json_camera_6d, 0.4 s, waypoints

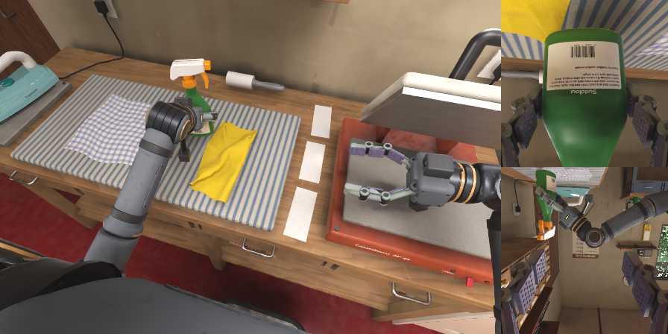R 190 3 464, -93 -15 33, -31 79 -53, 80. L -148 -143 695, 3 -26 96, -100 -2 3, 80. Camera 1439, 0 -56 -83
{"right": {"position": [0.190, 0.003, 0.464], "rotation": [0.186, 0.598, 0.780, -0.314, 0.788, -0.529], "gripper": 0.080}, "left": {"position": [-0.148, -0.143, 0.695], "rotation": [-0.016, 0.964, 0.264, -0.999, -0.024, 0.026], "gripper": 0.080}}

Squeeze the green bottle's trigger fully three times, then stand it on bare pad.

{"right": {"position": [0.190, 0.003, 0.464], "rotation": [0.183, 0.592, 0.785, -0.310, 0.793, -0.525], "gripper": 0.080}, "left": {"position": [-0.204, -0.140, 0.720], "rotation": [0.150, 0.942, 0.301, -0.972, 0.195, -0.127], "gripper": 0.053}}
